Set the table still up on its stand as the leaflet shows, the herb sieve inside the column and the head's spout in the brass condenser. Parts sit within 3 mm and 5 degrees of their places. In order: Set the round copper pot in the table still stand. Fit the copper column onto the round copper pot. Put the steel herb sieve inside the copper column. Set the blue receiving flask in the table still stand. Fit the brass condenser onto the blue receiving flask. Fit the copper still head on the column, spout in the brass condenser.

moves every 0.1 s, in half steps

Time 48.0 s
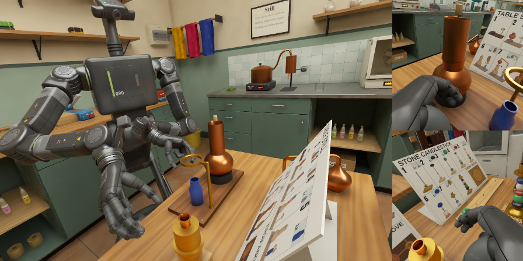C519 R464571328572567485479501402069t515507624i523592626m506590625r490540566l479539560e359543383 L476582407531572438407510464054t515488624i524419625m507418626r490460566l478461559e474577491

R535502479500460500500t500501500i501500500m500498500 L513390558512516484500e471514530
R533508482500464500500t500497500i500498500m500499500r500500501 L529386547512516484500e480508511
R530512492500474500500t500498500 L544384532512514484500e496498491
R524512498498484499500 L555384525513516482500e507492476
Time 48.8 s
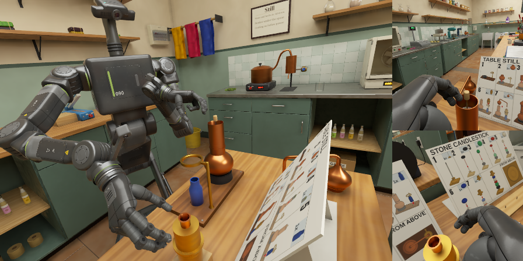C519 R473573325574567505506500400068t515506625i523589626m506589625r490540566l479539560e363538380 L493541419534575443406533488054t515488624i524419625m507418626r490460566l478461559e472576487

L595416523510516483500e579468479
L601428526510516483500e585468496
L605438533512516484500e585470517
L609446540513514482500e584472535
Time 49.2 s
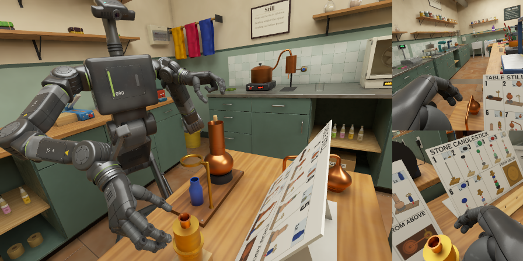C519 R473574325574567505506500400068t515506625i523589626m506589625r490540566l479539560e363538380 L512527424535576445410544502054t515488624i524419625m507418626r490460566l478461559e488570485

L610456545511516481500e576478556
L611470548512516484500e566484573
L613480552512516484500e557486589
L611490555512516484500e544488599
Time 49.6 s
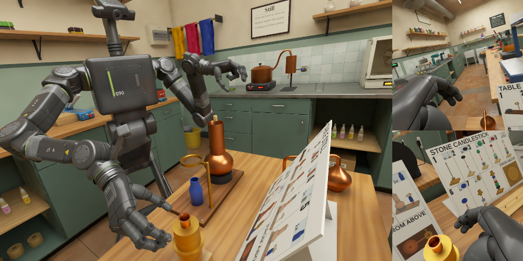C519 R473573325574567504506500400068t515506625i523589626m506589625r490540566l479539560e363538380 L534520432538576447416553515054t515488624i524419625m507418626r490460566l478461559e501566498

L611502560512516484500e532492609
L606508564511516485500
L602518568511516485500
L598524571510516483500
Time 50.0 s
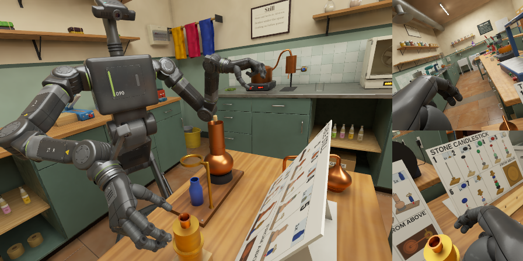C519 R473573325574567505506500400068t515506625i523589626m506589625r490540566l479539560e363538380 L556522444540576449424559529054t515488624i524419625m507418626r490460566l478461559e506564519

L594534573510516483500
L589540574512516484500
L582546578512516484500
L578552580512516484500
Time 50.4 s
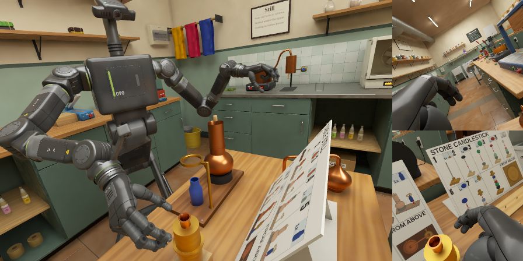C519 R473573325574567504506500400068t515506625i523589626m506589625r490540566l479539560e363538380 L574529458543576451435564542054t515488624i524419625m507418626r490460566l478461559e503562538

L573556582510516483500
L567560583512516484500
L562564584512516484500
L559564585512516484500
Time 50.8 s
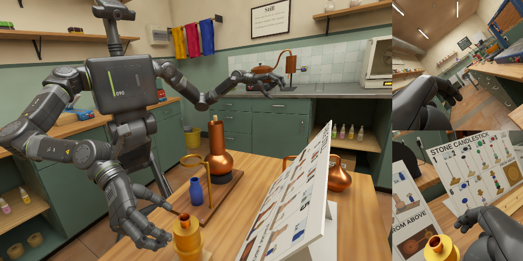C519 R473573325574567504506500400068t515506625i523589626m506589625r490540566l479539560e363538380 L588541474545575451447566553054t515488624i524419625m507418626r490460566l478461559e500556554

L557566586513514482500e491478536
L556568588513514482500e495496509
L551568587512516484500e502510485
L548566585512516484500
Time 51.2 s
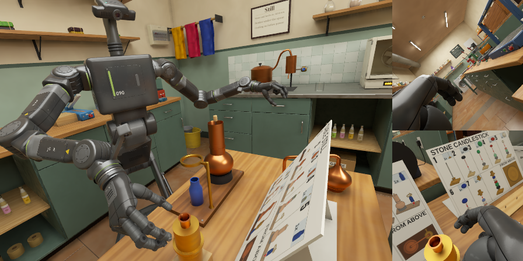C519 R473573325574567504506500400068t515506625i523589626m506589625r490540566l479539560e363538380 L600555492548573453460567563054t515488624i524419625m507418626r490460566l478461559e499554557

L540558579511514485500
L536552574510512487500
L528542563508510491500
L521532547506506494500
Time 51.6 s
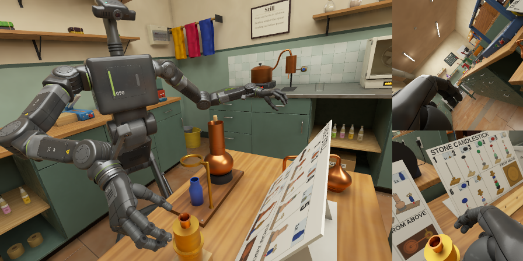C519 R473573325574567504506500400068t515506625i523589626m506589625r490540566l479539560e363538380 L607566506550572452471566569054t515488624i524419625m507418626r490460566l478461559e503555552

L512518528505502496500
hold
L499498502
hold
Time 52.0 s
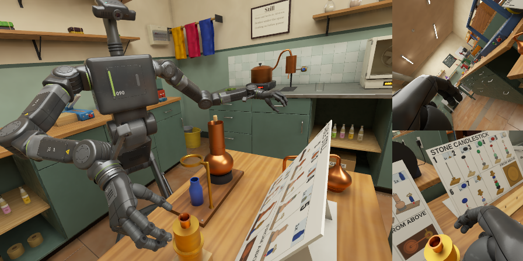C519 R473573325574567504506500400068t515506625i523589626m506589625r490540566l479539560e363538380 L609568510551572453473565571054t515488624i524419625m507418626r490460566l478461559e504554552

hold
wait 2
L495498497
hold
hold
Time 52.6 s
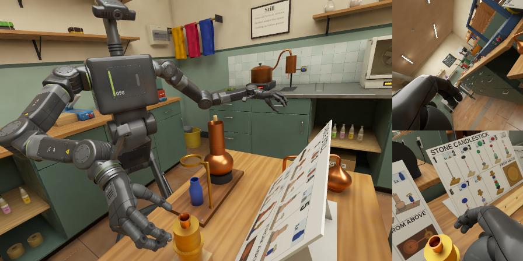C519 R473573325574567504506500400068t515506625i523589626m506589625r490540566l479539560e363538380 L609568509551572453473565571054t515488624i524419625m507418626r490460566l478461559e504554552

hold
R510510499t500502500i500498500m500497500
R522524499t500504500i500497500m500496500
R532534500i500497500m500496500
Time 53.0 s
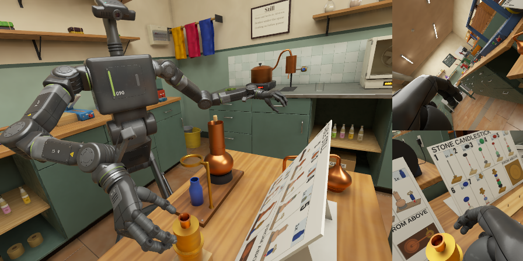C519 R476576325574567505506500400063t515508625i523587626m506586625r490540566l479539560e366539380 L609568509551572453473565571054t515488624i524419625m507418626r490460566l478461559e504554552

R533534498t500504500i500497500m500495500
R532528500498500499500t500504500i500496500m500495500
R525524501t500504500m500495500
R513514501t500504500i500496500m500495500
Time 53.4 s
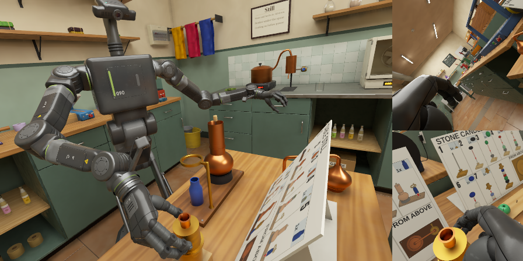C519 R482582325574567504506500400055t515511625i523583626m506580626r490540566l479539560e374541382 L609568509551572453473565571054t515488624i524419625m507418626r490460566l478461559e504554552

R503504499t500499500i500496500m500495500
Ri500496500m500498500
Ri500495500m500500499
Ri500495500
Ri500498500
Rt500509499i500496499m500495499r500500499l500500499
Rt501518498i499492499m500491499r500500497l500500497
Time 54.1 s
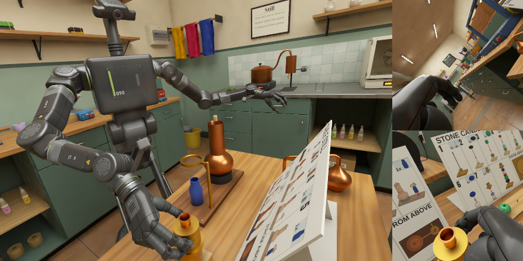C519 R482582325574567504506500400053t515510624i524577626m506578625r490540566l479539560e375542383 L609568509551572453473565571054t515488624i524419625m507418626r490460566l478461559e504554552

Rt502525497i499488498m500488498
Rr500500497l501500497
Rt502525496i499487497m500488497r500500497l501500497
Rr500500497
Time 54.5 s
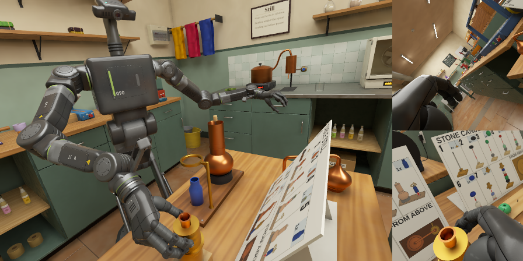C519 R482582325574567504506500400049t515512625i524576626m506577625r490540562l479539556e375542383 L609568509551572453473565571054t515488624i524419625m507418626r490460566l478461559e504554552

Rr500500497l500500498
R497498498i499487498r500500497l500500498
hold
R497498498
Rr499501498l500501499
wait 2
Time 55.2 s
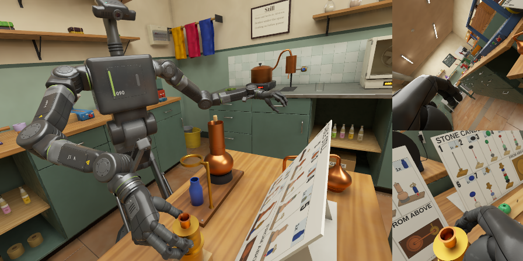C519 R482582325574567504506500400049t515512625i524576625m507576625r490540558l479540552e375542383 L609568509551572453473565571054t515488624i524419625m507418626r490460566l478461559e504554552

R497476501r500501499l500501499
R497452501e490476485
R498426499
R498418503500498500500m499488497r500502499l500501499
